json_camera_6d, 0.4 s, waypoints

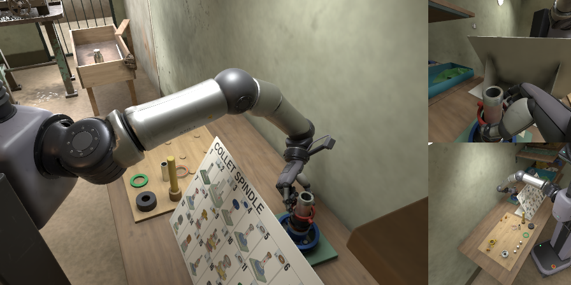R 214 159 751, 36 93 -7, -86 30 -40, 36, tips 12 6 104, 12 70 105, 6 38 53, -8 36 47. Base. Camera 730, -1 -78 -62
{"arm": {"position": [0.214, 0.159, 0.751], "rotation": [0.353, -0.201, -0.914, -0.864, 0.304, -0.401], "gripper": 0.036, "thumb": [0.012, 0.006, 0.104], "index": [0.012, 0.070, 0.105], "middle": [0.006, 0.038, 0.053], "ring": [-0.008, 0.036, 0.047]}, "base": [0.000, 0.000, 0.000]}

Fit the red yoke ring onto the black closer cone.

{"arm": {"position": [0.214, 0.183, 0.770], "rotation": [0.354, -0.198, -0.914, -0.863, 0.307, -0.401], "gripper": 0.020, "thumb": [0.014, 0.028, 0.102], "index": [0.014, 0.048, 0.102], "middle": [0.006, 0.038, 0.053], "ring": [-0.008, 0.036, 0.047]}, "base": [0.000, 0.000, 0.000]}
